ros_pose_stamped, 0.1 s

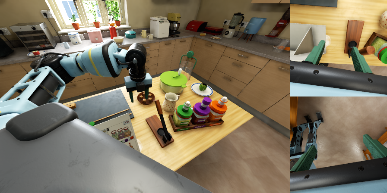R 285 -460 351, -23 0 -97, 0 -100 0, 110. L 413 213 279, -1 0 -100, 69 -73 0, 62. Base. Head 26 44. Camera 119 36 622, 65 32 -70, 44 -90 0
right_pose: {position: {x: 0.2853, y: -0.4600, z: 0.3510}, orientation: {x: 0.993, y: 0.000, z: -0.115, w: 0.000}}
right_gripper: {position: 0.1100}
left_pose: {position: {x: 0.4131, y: 0.2133, z: 0.2792}, orientation: {x: 0.929, y: 0.370, z: -0.003, w: 0.001}}
left_gripper: {position: 0.0618}
base: {forward: 0.0000, left: 0.0000, turn_left: 0.000}
head: {pan: 0.456, tilt: 0.769}

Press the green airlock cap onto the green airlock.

right_pose: {position: {x: 0.2852, y: -0.4600, z: 0.3512}, orientation: {x: 0.993, y: 0.001, z: -0.115, w: 0.001}}
left_pose: {position: {x: 0.3915, y: 0.2573, z: 0.2562}, orientation: {x: 0.924, y: 0.382, z: -0.003, w: 0.001}}
